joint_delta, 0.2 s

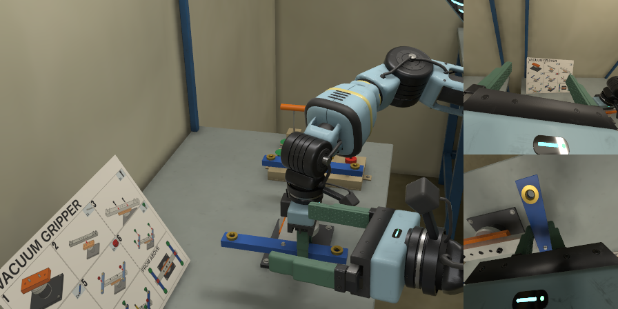R joints 131 3 -109 75 -70 78 65, 533 24 140, 0 0 -100, -2 100 0, 30. L joints 23 80 39 138 56 -53 -140, 472 370 437, 98 -15 -8, -16 -98 -9, 110. Torso joints 413. Base. Camera 373 870 825, 29 -83 -48, -95 -31 -5

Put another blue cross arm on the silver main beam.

R497500498503495495503470 L500499500500500500500500 B500500500
